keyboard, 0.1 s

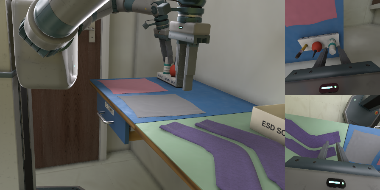R 122 179 771, 0 100 0, -40 0 92, 32. L 143 219 1458, 24 97 10, -39 0 92, 44. Base. Camera 1139, 1 27 96, 100 -6 0

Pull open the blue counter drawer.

L> a2 r13 s1
